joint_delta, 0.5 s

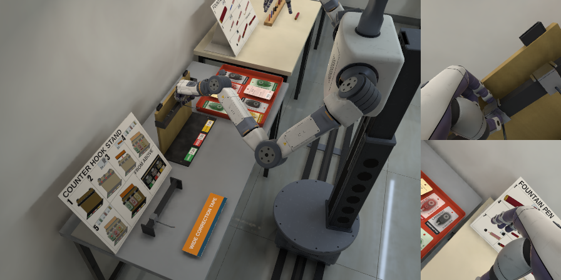R joints -17 57 62 121 75 -102 1, 348 -519 358, 0 0 -100, 100 0 0, 96, tips 15 -12 123, 21 106 124, 4 106 125, -13 107 122, -28 104 102. L joints 41 14 -41 92 5 -62 32, 691 46 214, 41 -5 -91, -89 21 -41, 8, tips 15 -30 124, 15 -61 125, 7 -45 63, -10 -43 56, -22 -42 51. Torso joints 736. Base. Camera 343 1162 1182, 14 -68 -72, -98 -19 0

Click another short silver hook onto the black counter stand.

R501505492496499505502500 L488498497479489528504492t505468487i506532484m500500500r500500500l500500500 B500500500
